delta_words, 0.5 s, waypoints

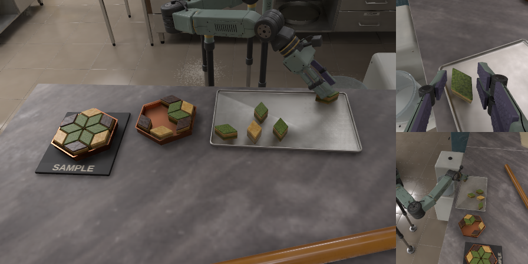R 335 621 760, 68 62 -39, -50 0 -87, 47. Camera 1541, -5 72 69, 100 7 0

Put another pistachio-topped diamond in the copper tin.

R down 11 tipaway 0
